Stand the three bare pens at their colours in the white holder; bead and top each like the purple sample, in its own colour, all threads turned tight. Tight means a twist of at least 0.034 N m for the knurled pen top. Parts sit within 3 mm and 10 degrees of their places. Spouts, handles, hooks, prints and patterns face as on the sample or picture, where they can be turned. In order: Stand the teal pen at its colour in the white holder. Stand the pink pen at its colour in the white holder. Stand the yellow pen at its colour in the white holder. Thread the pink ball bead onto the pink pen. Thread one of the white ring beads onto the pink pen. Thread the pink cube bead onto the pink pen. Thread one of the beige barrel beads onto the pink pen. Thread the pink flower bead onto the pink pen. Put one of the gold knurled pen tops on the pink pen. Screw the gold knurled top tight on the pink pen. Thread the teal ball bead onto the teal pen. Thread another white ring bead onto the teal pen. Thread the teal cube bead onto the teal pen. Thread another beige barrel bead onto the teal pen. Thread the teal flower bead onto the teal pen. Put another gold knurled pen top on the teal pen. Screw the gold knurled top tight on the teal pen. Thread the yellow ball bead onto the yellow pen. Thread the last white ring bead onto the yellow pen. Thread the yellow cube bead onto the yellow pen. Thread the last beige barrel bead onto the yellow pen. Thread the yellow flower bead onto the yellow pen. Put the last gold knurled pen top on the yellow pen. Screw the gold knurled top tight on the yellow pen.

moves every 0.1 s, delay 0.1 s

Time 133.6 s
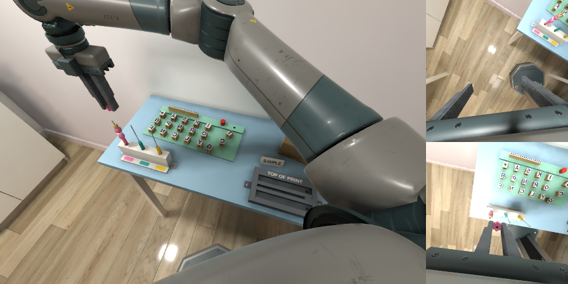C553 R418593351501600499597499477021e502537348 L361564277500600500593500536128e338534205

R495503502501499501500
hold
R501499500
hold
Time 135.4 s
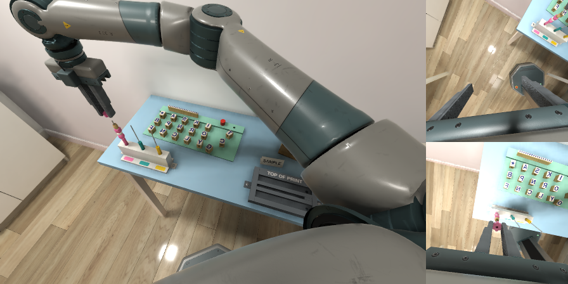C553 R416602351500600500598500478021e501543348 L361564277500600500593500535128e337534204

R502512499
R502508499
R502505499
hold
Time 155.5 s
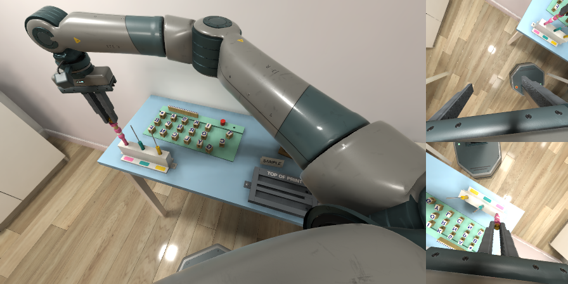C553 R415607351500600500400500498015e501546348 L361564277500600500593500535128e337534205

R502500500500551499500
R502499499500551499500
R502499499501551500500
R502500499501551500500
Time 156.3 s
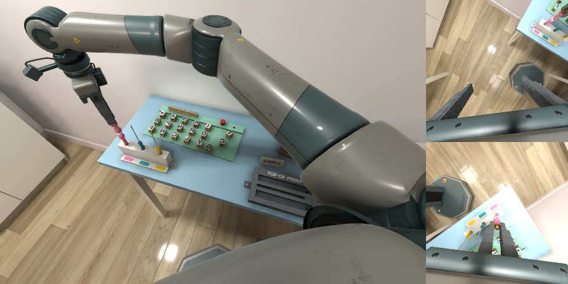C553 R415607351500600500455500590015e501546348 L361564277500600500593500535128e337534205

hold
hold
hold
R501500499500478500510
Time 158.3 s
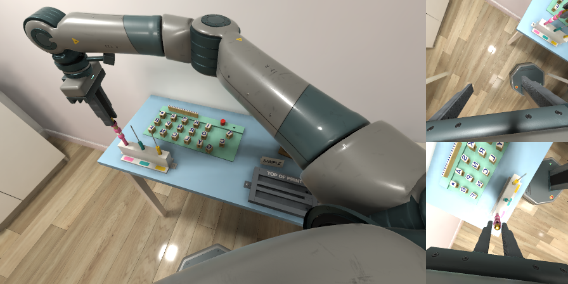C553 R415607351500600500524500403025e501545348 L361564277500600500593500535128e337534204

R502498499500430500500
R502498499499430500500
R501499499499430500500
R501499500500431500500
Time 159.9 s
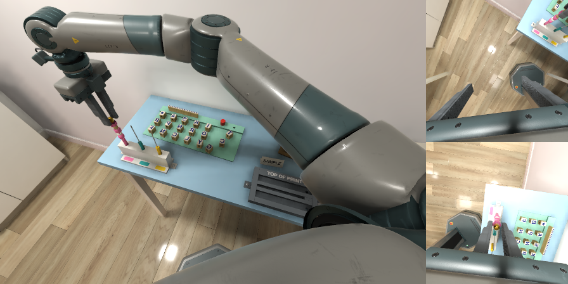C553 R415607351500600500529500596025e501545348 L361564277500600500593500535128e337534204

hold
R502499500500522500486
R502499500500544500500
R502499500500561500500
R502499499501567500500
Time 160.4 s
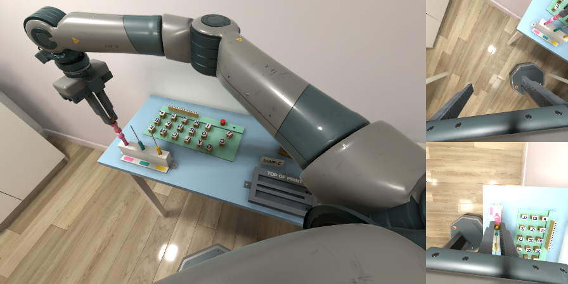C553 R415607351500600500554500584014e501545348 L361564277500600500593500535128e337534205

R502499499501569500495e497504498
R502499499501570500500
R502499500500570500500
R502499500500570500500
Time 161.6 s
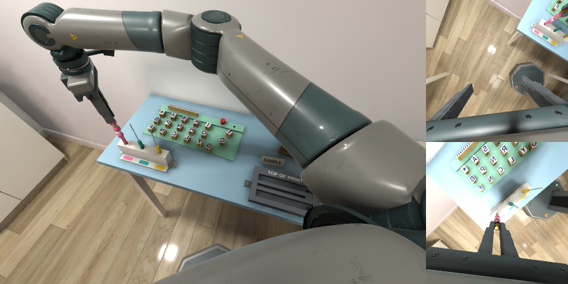C553 R415606351500600500520500402014e501544348 L361562277500600500593500535128e337533205

R502499499500570500500
R502499499500570500500
R502500499501570500500
R502499499501570500500
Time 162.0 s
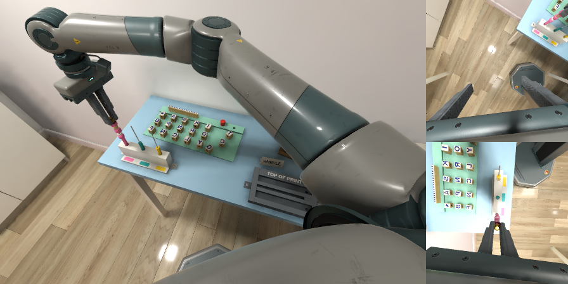C553 R415608351500600500444500417014e501547348 L361565277500600500594500535128e337534204

R502499500500570500500
R502498500500568500500
R502499500500556500500
R502499499501541500500
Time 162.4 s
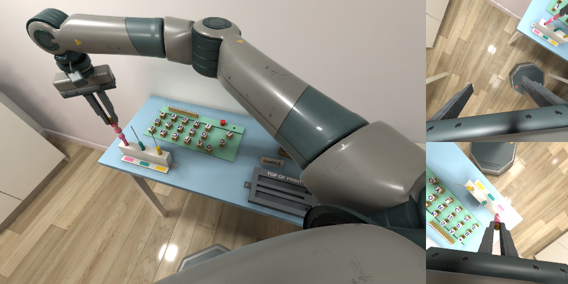C553 R415608352500600500404500472014e501547348 L361565277500600500593500535128e337534204

R502499499501530500500
R502499499501525500500
R502498500500524500500
R502498500500525500500
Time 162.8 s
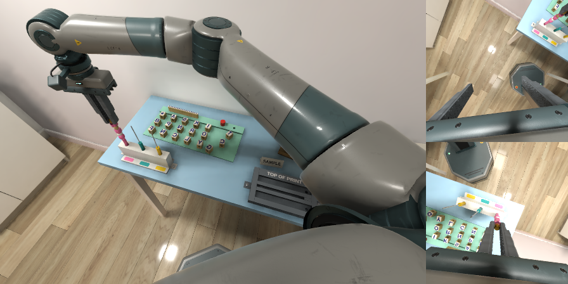C553 R415608351500600500401500514014e501546348 L361565277500600500593500535128e337534204

R502498500500538500500
R502499499500552500500
R502499499500563500500
R501499499500564500500
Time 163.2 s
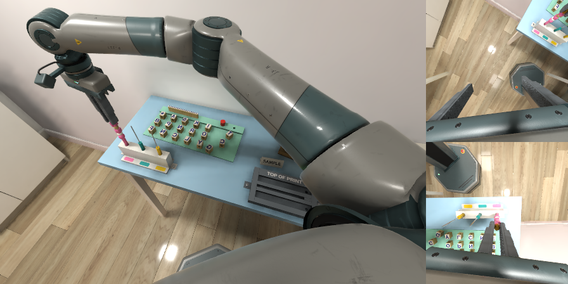C553 R416608352500600500419500559014e501546348 L361565277500600500593500535128e337534204

R501499499500547499500
R501499499500526499500
hold
hold
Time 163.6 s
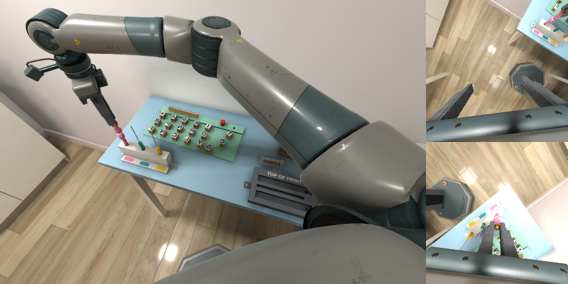C553 R415608352500600500457500590014e501546348 L361565277500600500593500535128e337534204

hold
hold
R502499499500478500510
R502499499500456500500
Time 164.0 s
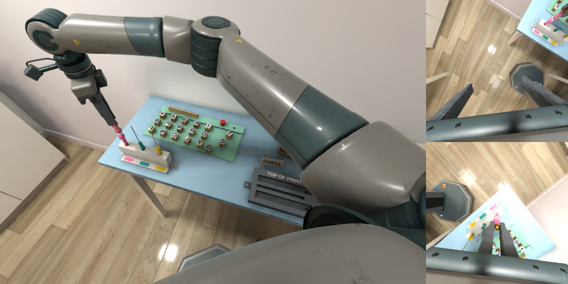C553 R415608351500600500454500589016e501546348 L361565277500600500593500535128e337534204

R502499499500439500500
R502499499500433500500
R502499499500431500500
R502499499500430501500
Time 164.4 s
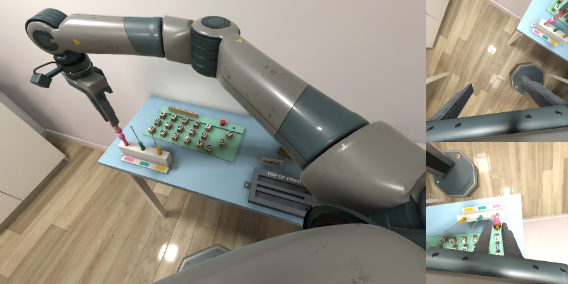C553 R415608351501600500407501537024e501546348 L361565277500600500593500535128e337534204

R502498499500430501500
R502498499500430501500
R502499499500430500500
R502499499500430500500
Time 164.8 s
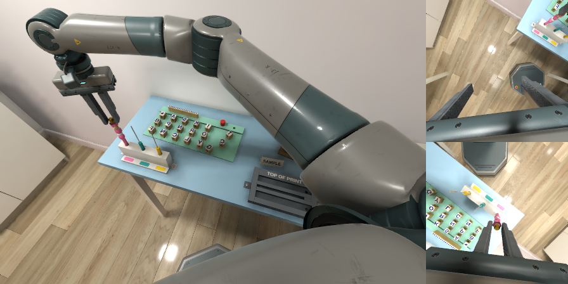C553 R416608351500600500409500459024e501546348 L361565277500600500593500535128e337534204

R501499499500430500500
R501499499500430500500
R501499499500430500500
R502499499500430500500
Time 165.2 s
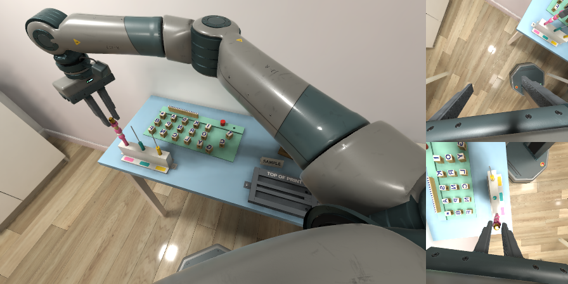C553 R415608351500600500465500406024e501546348 L361565277500600500593500535128e337534204

R502499499500430500500
R502499499500430500500
R502499500500431500500
R502499500500431500500
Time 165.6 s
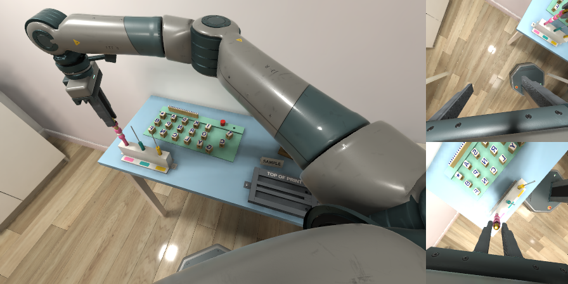C553 R415608351500600500533500406024e501546348 L361565277500600500593500535128e337534204

R502499500500430500500
R502499499500430500500
R501498499500430500500
R501498499500430500500e497504498
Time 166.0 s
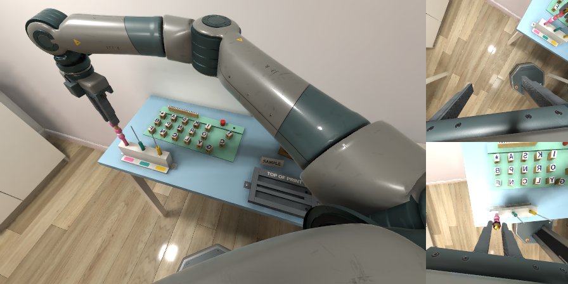C553 R416608351500600500594500466024e501546348 L361565277500600500593500535128e337534204

R501499499500430500500
R502499499500430500500
R502499499500430500500
R502498499500430500500
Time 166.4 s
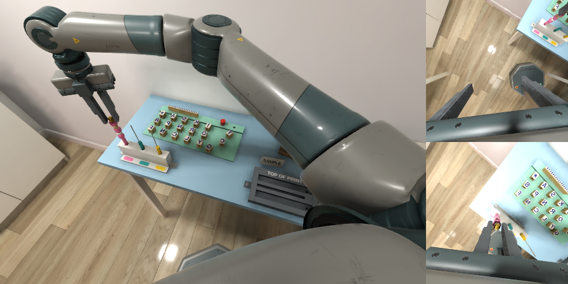C553 R416607351500600500590500544024e501545348 L361564277500600500593500535128e337534205

R502499499500430500500
R502499499500434500500
R501499499500453500500
R501499499500474500500
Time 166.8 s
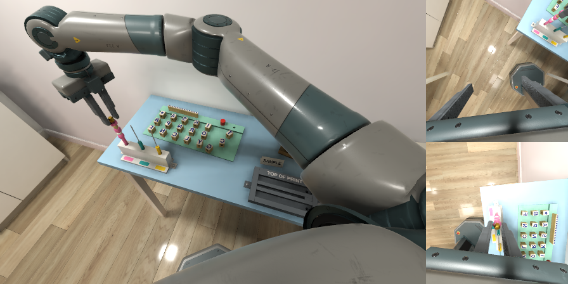C553 R416607351500600500538500593024e501545348 L361564277500600500593500535128e337534205

hold
hold
hold
hold
R502499499500522500487
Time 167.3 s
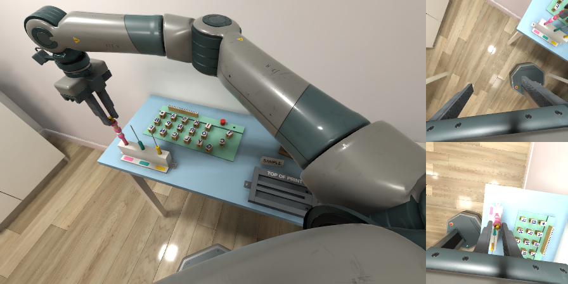C553 R415607351500600500530500595024e501545348 L361564277500600500593500535128e337534205

R502499499500544500500
R502499499500561500500
R502499499500567500495
R502499500500569500500
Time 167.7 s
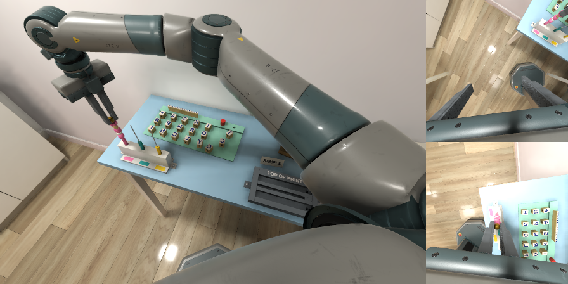C553 R415607351500600500570500572015e501545348 L361564277500600500593500535128e337534205

R502499500500570500500
R502499500500570500500
R502499499500570500500
R502499499500570500500
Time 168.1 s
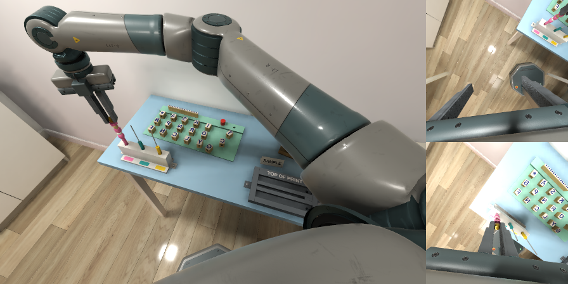C553 R415607351500600500600500501014e501545348 L361564277500600500593500535128e337534205

R502499499500570500500e495503498
R502499500500570500500
R502499500500570500500
R502499500500570500500
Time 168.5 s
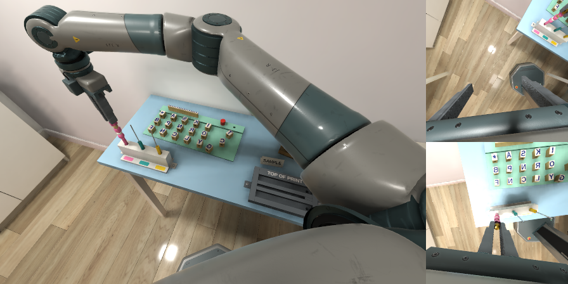C553 R415607351500600500571500429014e501545348 L361563277500600500593500535128e337534205

R502499499500570500500
R501499499500570500500
R501499499500570500500
R501499499500570499500
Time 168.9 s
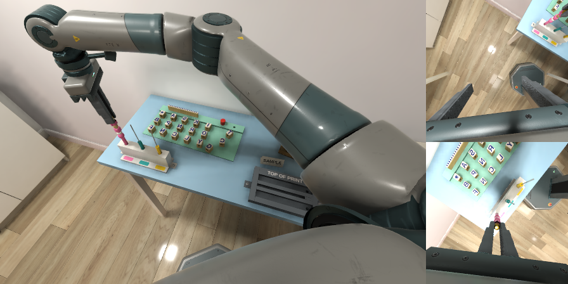C553 R415607351500600500499500400014e501545348 L361563277500600500593500535128e337534205

R502499499500570500500e494502498
R502499499501570500500
R502499499501570500500
R502499499500570500500
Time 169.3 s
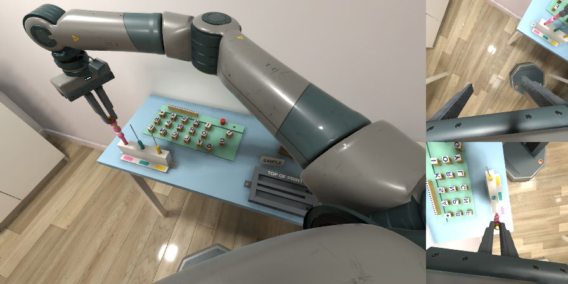C553 R415606351500600500428500430014e501544348 L361563277500600500593500535128e337533205

R502499500500570500500
R502499500500569500500
R502499499500569500500
R502499499500570500500e496504499
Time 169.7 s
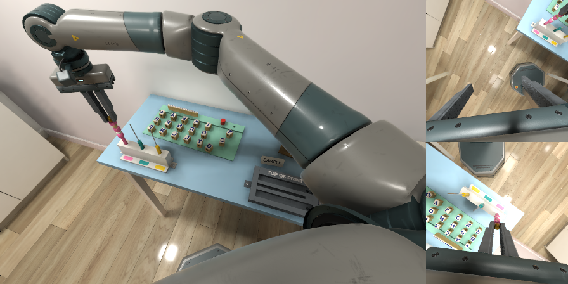C553 R415606351500600500400500502014e501544348 L361562277500600500593500535128e337533205

R502499499500570500500
R502499499500570500500
R502500499500566500500
R502499499500548500500
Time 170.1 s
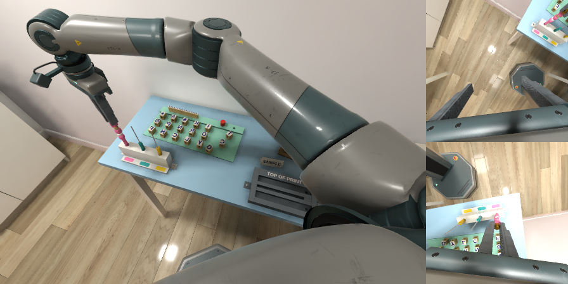C553 R415609351499600500431500573014e501547348 L361565277500600500594500535128e337534204

hold
R502499499500510499500
hold
hold
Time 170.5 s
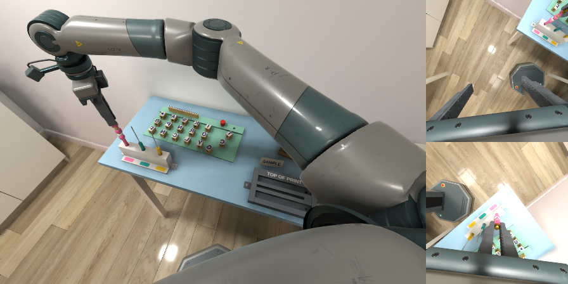C553 R415609351500600500458500591014e501547348 L361565277500600500593500535128e337534204

R502499499500500500500
R502499499500488500510
R502499499500467500500
R501499499500447500500
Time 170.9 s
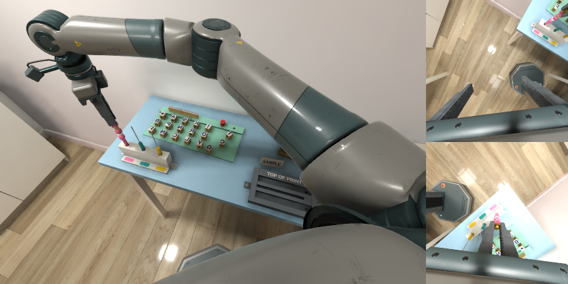C553 R415609351500600500453500588024e501547348 L361565277500600500593500535128e337534204

R501499499500436500500
R501499499500432500500
R501499499500431500500
R501499499500430500500
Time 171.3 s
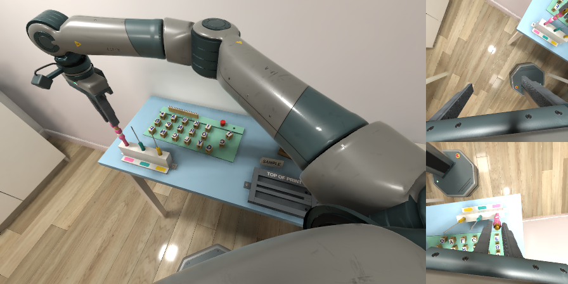C553 R415609351500600500411500546024e501547348 L361565277500600500593500535128e337534204

R502499499500430500500
R502499499500430500500
R502499499500430500500
R501499500500430500500
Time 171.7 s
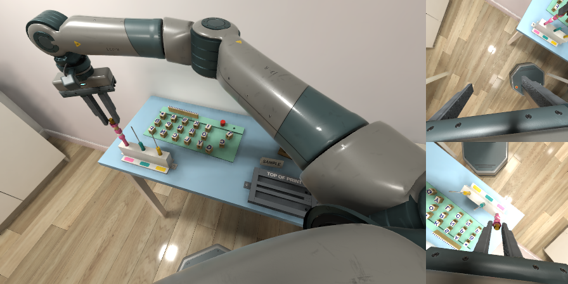C553 R415609351500600500409500459024e501547348 L361565277500600500593500535128e337534204

R501499500500430500500
R501499499500430500500
R502499499500430500500
R502499499500430500500
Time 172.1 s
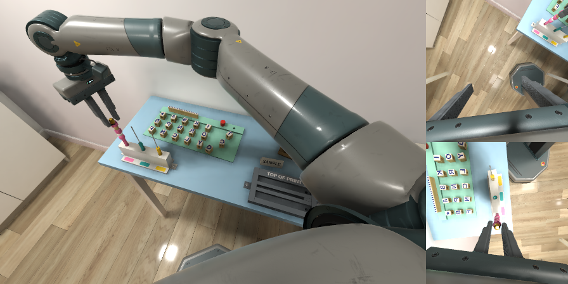C553 R415609352500600500456501410024e501546348 L361565277500600500593500535128e337534204

R502499499499430500500
R502499499499430500500
R502499499500430500500
R502499499500430500500
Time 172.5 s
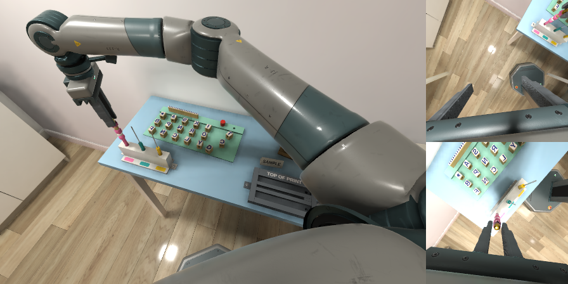C553 R415609351500600500542500409024e501546348 L361565277500600500593500535128e337534204

R502499499500430500500
R502499499500430500500
R501499499500430500500
R501499499500430500500
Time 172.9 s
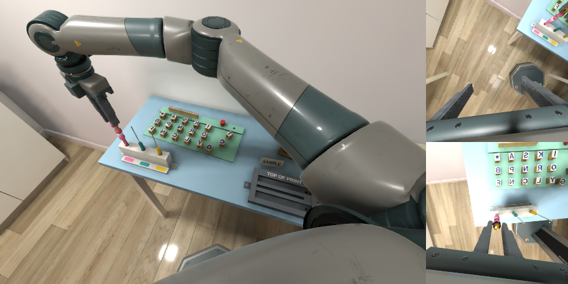C553 R415609351500600500594500467024e501546348 L361565277500600500593500535128e337534204

R502499500500430500500
R502499499500430500500
R502499499500430500500
R502499499500430500500
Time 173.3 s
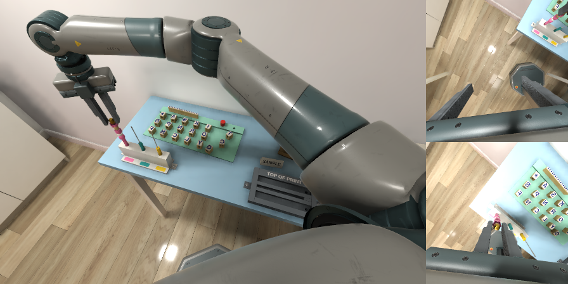C553 R415609351500600500590500544024e501546348 L361565277500600500593500535128e337534204

R502498499500430500500
R501498499500442500500
R501499500500463500500
hold
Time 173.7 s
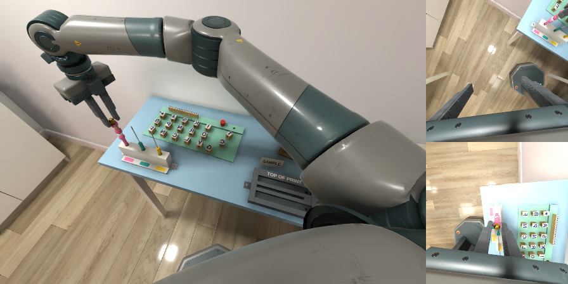C553 R415609351500600500537500593024e501546348 L361565277500600500593500535128e337534204

R502499499
R502499499
hold
R502499499500504500486
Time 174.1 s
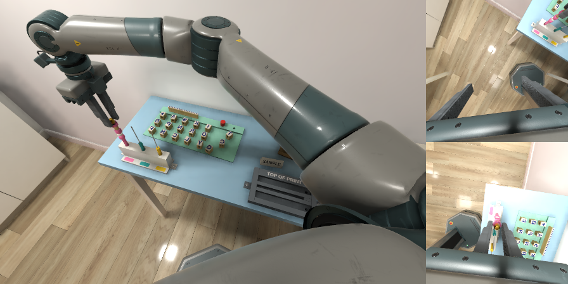C553 R415609351500600500529500596024e501546348 L361565277500600500593500535128e337534204

R502499499500522500500
R502499499500544500500
R502499499501560500500
R502499499501567500500
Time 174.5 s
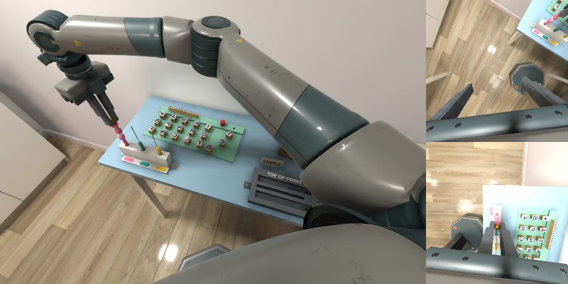C553 R415609351500600500555500584015e501546348 L361565277500600500593500535128e337534204

R502499499500569500495e496503498
R502499500500570500500
R502499500500570500500
R502499500500570500500
